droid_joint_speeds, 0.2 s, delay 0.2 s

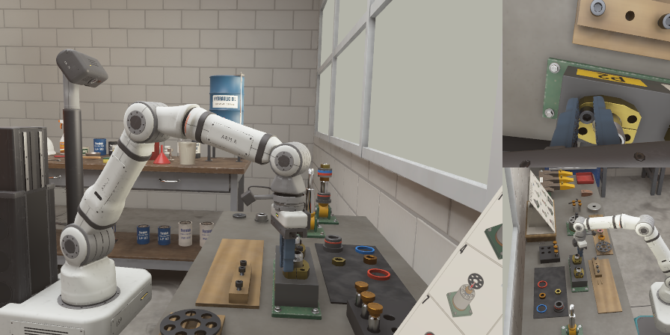R joints 16 28 78 0 74 143, 626 -162 91, 0 0 -100, -36 93 0, 15. Torso joints 277. Base. Camera 679 -957 397, -16 98 -13, 99 17 2

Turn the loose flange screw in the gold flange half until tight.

[0.02, 0.03, -0.06, 0.01, 0.02, -1.95, 0.73, 0.000, 0.000, 0.000, 0.00]
